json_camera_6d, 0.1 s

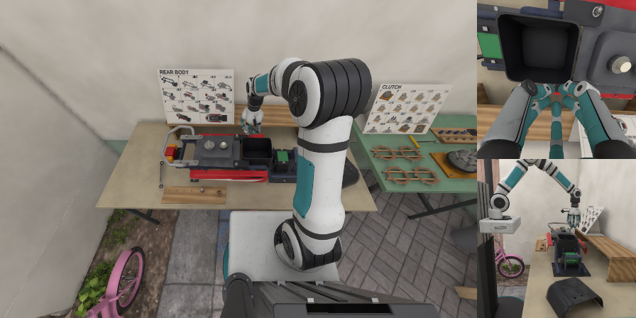R 63 -154 842, -4 52 85, -66 -66 37, 21, tips 0 -19 146, 18 -5 147, 11 15 146, -11 14 146, -18 -5 146. Base. Head 0 57. Camera 906, 0 -54 -84
{"arm": {"position": [0.063, -0.154, 0.842], "rotation": [-0.754, 0.544, -0.367, -0.655, -0.658, 0.371], "gripper": 0.021, "thumb": [0.000, -0.019, 0.146], "index": [0.018, -0.005, 0.147], "middle": [0.011, 0.015, 0.146], "ring": [-0.011, 0.014, 0.146], "little": [-0.018, -0.005, 0.146]}, "base": [0.000, 0.000, 0.000], "head": [0.001, 0.996]}

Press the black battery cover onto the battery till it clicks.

{"arm": {"position": [0.125, -0.147, 0.838], "rotation": [-0.782, 0.517, -0.348, -0.622, -0.674, 0.398], "gripper": 0.021, "thumb": [0.000, -0.019, 0.146], "index": [0.018, -0.005, 0.146], "middle": [0.011, 0.016, 0.147], "ring": [-0.010, 0.014, 0.146], "little": [-0.017, -0.005, 0.146]}, "base": [0.000, 0.000, 0.001], "head": [0.001, 0.996]}
